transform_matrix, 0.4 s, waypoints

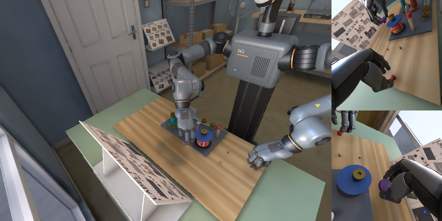R 641 -14 100, 0 -1 -100, 67 75 0, 32, tips 17 23 123, 26 72 125, 6 72 124, -13 41 57. L 529 261 56, 0 0 -100, -68 73 0, 27, tips 17 -25 123, 25 -69 125, 6 -68 125, -13 -40 67. Base. Camera 1032 287 662, -52 -57 -64, -70 71 -6
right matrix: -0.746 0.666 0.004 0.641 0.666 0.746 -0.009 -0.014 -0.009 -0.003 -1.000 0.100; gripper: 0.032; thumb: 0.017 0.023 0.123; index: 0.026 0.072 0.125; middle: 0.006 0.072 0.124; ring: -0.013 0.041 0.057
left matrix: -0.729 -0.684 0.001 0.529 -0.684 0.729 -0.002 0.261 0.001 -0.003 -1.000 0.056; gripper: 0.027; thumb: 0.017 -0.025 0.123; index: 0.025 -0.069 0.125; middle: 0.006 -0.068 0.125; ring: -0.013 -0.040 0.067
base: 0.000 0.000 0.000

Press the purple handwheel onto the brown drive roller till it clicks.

right matrix: -0.746 0.666 -0.004 0.566 0.666 0.746 -0.003 -0.068 0.001 -0.005 -1.000 0.121; gripper: 0.017; thumb: 0.020 0.048 0.116; index: 0.025 0.059 0.122; middle: 0.006 0.060 0.120; ring: -0.013 0.042 0.057
left matrix: -0.729 -0.684 0.002 0.529 -0.684 0.729 -0.001 0.260 0.000 -0.002 -1.000 0.057; thumb: 0.017 -0.024 0.123
